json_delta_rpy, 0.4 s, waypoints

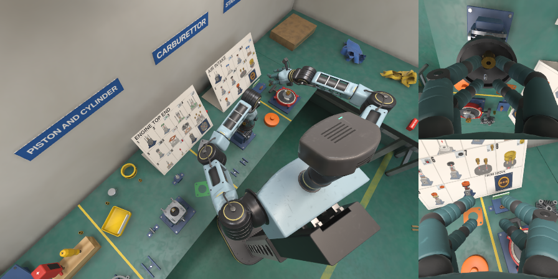R 602 -379 252, 74 7 -67, 9 -100 0, 32, tips 19 -24 131, 19 24 131, -19 24 131, -19 -24 131. L 463 -118 193, 5 -11 -99, 90 44 0, 14, tips 18 15 131, 19 -15 131, -19 -14 131, -19 14 131. Base. Camera 56 337 1144, 38 -22 -90, -49 -87 0

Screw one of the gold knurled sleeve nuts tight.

{"right": {"position": {"x": 0.2, "y": 0.1, "z": 0.0}, "grip": 0.29, "thumb": {"thumb_x": 0.0, "thumb_y": -0.4, "thumb_z": 0.1}, "index": {"index_x": 0.0, "index_y": 0.7, "index_z": -0.3}, "middle": {"middle_x": 0.0, "middle_y": 0.3, "middle_z": 0.1}, "ring": {"ring_x": 0.0, "ring_y": -0.3, "ring_z": 0.1}}, "left": {"position": {"x": -5.9, "y": -2.1, "z": -0.1}, "rotation": {"roll": 0.0, "pitch": -0.3, "yaw": -19.5}, "grip": 0.00, "thumb": {"thumb_x": -0.1, "thumb_y": -19.9, "thumb_z": -11.0}, "index": {"index_x": 0.0, "index_y": 31.4, "index_z": -18.2}, "middle": {"middle_x": 0.0, "middle_y": 28.8, "middle_z": -16.9}, "ring": {"ring_x": 0.0, "ring_y": -28.5, "ring_z": -16.3}}}
